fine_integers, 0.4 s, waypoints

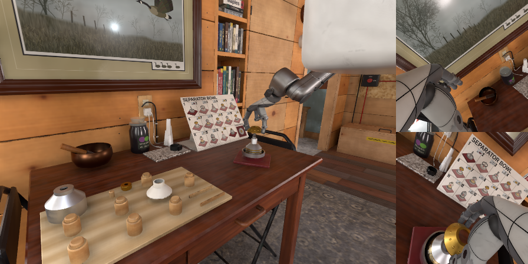R 525 -396 146, -1 0 -100, 100 -6 -1, 63, tips 12 11 134, 26 89 136, 7 91 135, -11 47 60. L 646 191 603, 0 0 -100, -100 0 0, 104, tips 9 10 133, 25 -112 135, 7 -113 135, -11 -113 131. Camera 25 315 351, 76 -60 -25, -62 -79 0
52476,-39629,14645,-22847,-21508,108,6317,1209,1103,13410,2607,8939,13555,710,9140,13534,-1082,4713,5996,64646,19097,60327,22211,-22210,-38,10370,877,990,13309,2492,-11246,13485,652,-11256,13531,-1135,-11315,13132

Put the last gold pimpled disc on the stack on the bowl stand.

52663,-39590,10753,-22619,-21298,-207,4835,1207,2391,13310,2559,8320,13514,706,8637,13503,-1081,4719,5995,64642,19112,60325,22209,-22221,-17,10370,877,990,13309,2492,-11246,13485,652,-11256,13531,-1135,-11315,13132
